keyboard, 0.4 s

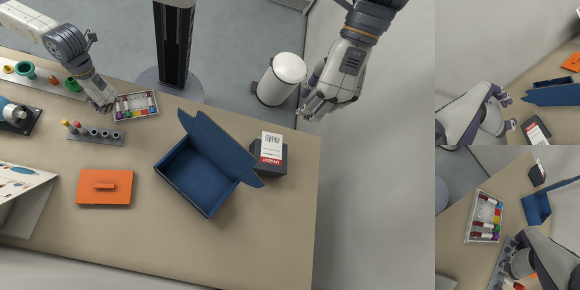R -244 737 350, -33 91 -25, 92 25 -31, 10, tips 15 29 125, 15 65 126, 6 43 74, -10 40 66, -21 39 59. L 256 398 238, 0 100 0, 21 0 98, 30, tips 15 -24 124, 24 -69 125, 7 -70 125, -10 -40 66, -21 -39 60. Camera 1612, 17 93 32, 98 -18 0

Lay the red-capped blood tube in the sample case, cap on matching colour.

R> a13 f5 s12 k16 e5 j2 x1
